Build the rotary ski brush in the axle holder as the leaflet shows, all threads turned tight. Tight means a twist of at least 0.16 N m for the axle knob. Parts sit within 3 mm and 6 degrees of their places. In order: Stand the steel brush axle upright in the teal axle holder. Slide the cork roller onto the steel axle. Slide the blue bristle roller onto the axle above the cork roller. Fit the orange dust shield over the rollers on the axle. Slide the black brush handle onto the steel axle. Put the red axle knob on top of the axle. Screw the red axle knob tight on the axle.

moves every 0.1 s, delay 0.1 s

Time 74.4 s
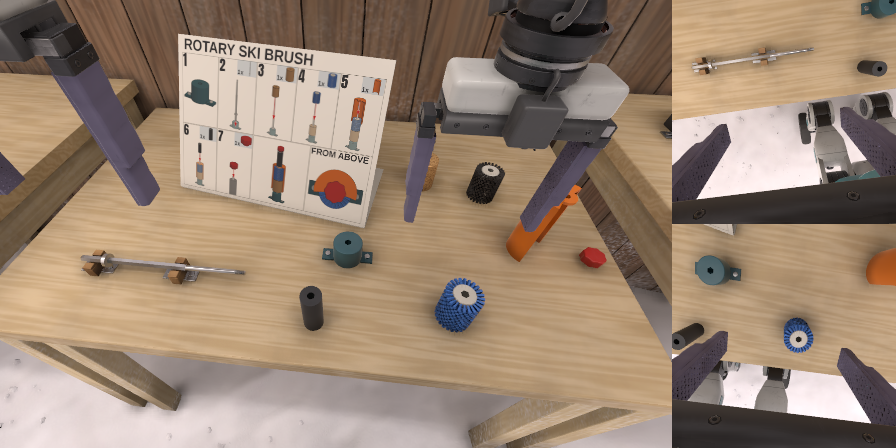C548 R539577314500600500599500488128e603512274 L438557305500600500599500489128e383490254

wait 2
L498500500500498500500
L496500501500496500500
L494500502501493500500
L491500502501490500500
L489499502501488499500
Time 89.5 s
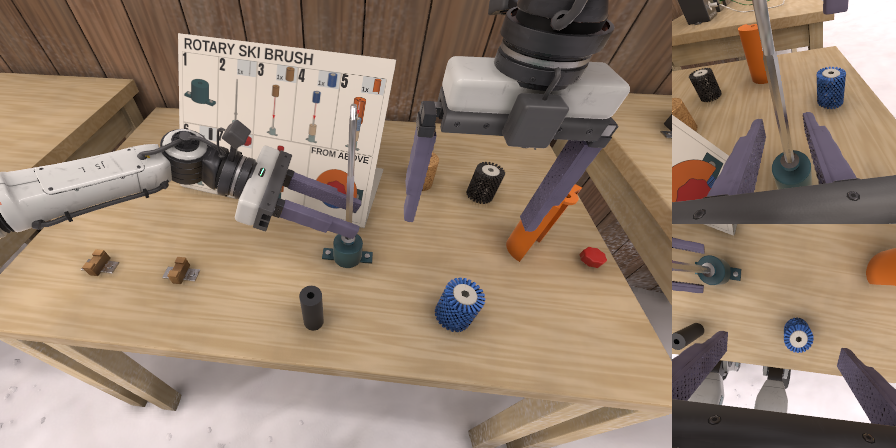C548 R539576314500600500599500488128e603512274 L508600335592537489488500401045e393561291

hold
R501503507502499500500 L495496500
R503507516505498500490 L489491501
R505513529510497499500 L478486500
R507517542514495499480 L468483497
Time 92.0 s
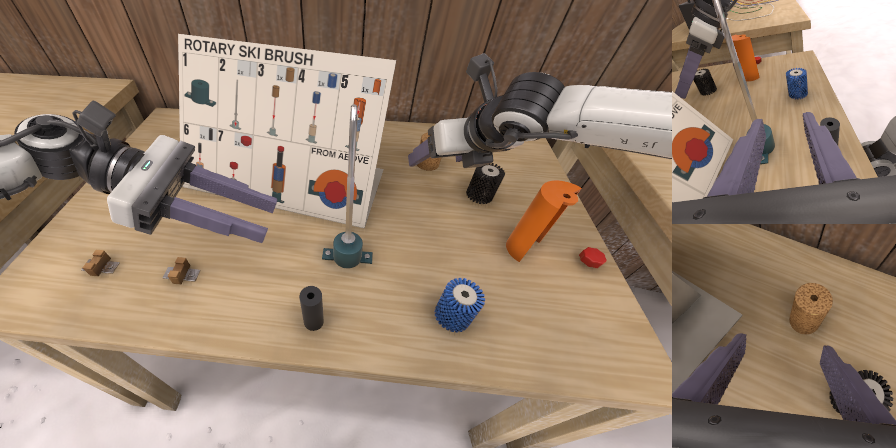C548 R550604381491576565599500515086e602535281 L476588324592537489488500401045e372551270

R510498521
R505502516
R502505510
R500504505
R500501501
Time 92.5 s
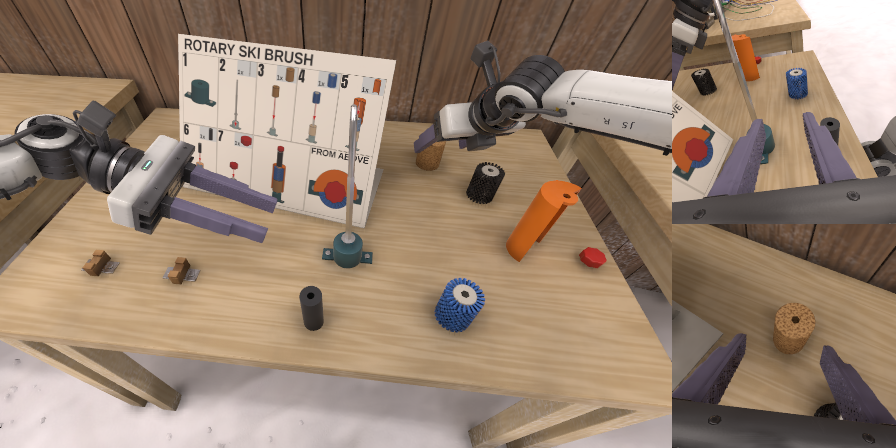C548 R554604391490576565599500515086e597538284 L476588324592537489488500401045e372551270

hold
R500500500
R501499501
R503497504
R505496507
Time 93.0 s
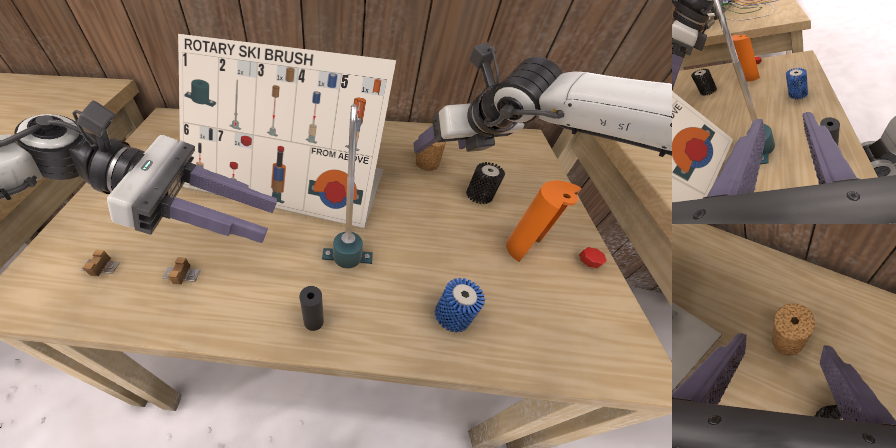C548 R554605392490576565599500515086e597538284 L476588324592537489488500401045e372551270

R504501510
R502507514
R500515517
R498521518
R497523519
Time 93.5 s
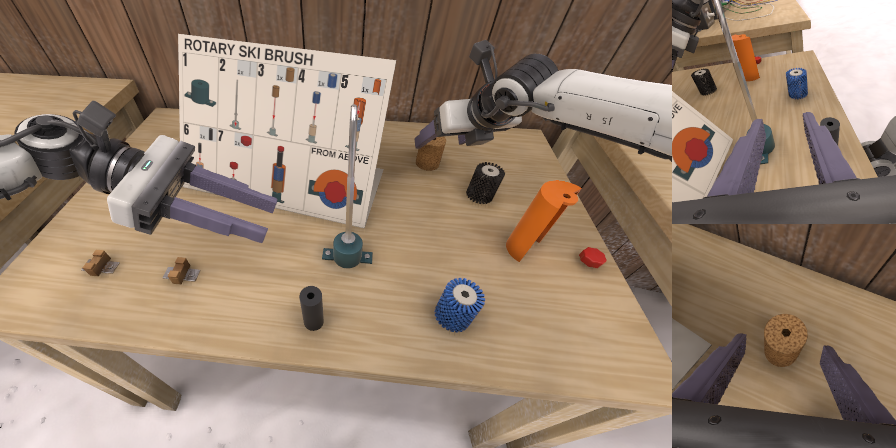C548 R556607398490576565599500515086e592541287 L476588324592537489488500401045e372551270

R497521519
R498517515
R499511510
R500506505
hold
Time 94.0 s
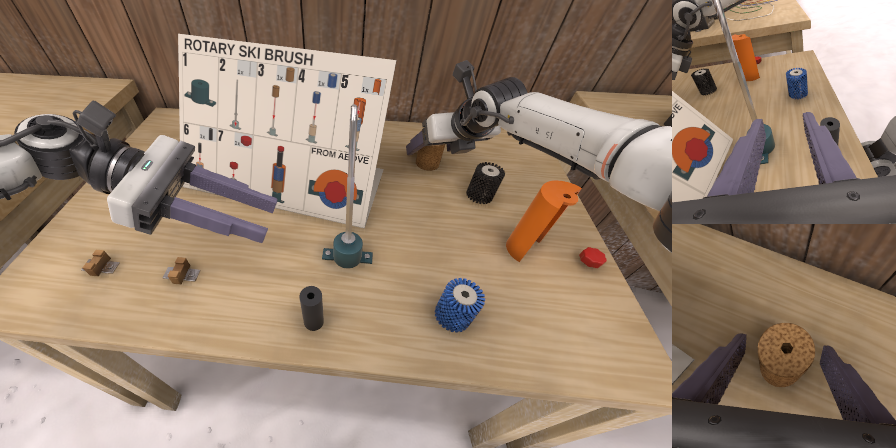C548 R555617407490576564599500515086e578551291 L476588324592538489488500401045e372551270

hold
R500499500500500500460
R500499500500500500460
R500500500500500500460
R501500500500500500460
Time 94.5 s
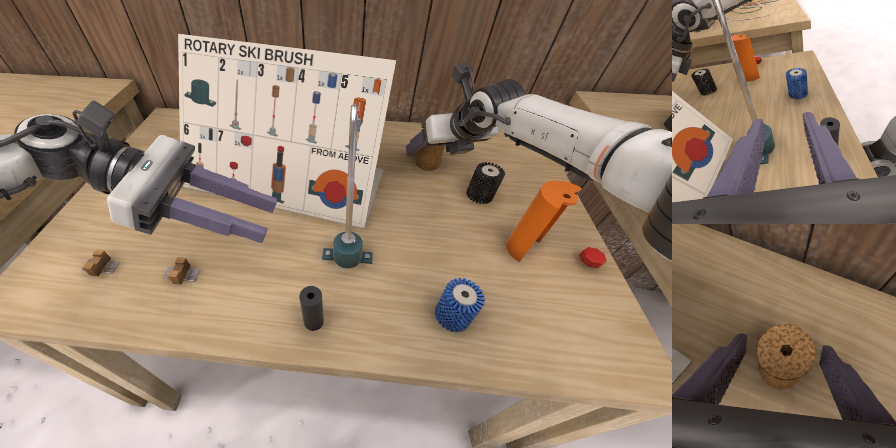C548 R554618407490576565599500515085e577551292 L476588324592537489488500401045e372551270

R500500500500500500460
R500500500500500500490
R500500500500500500490
R500500500500500500490
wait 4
R500493500
R499484498
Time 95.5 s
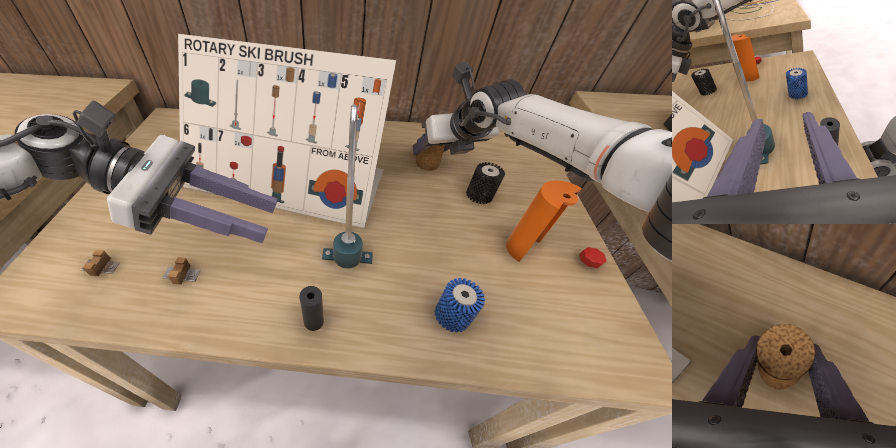C548 R554618407490576565599500515054e577551292 L476588324592537489488500401045e372551270

R497472491
R493463482
R490459472500499500500
R486459465
R484460461499498500500
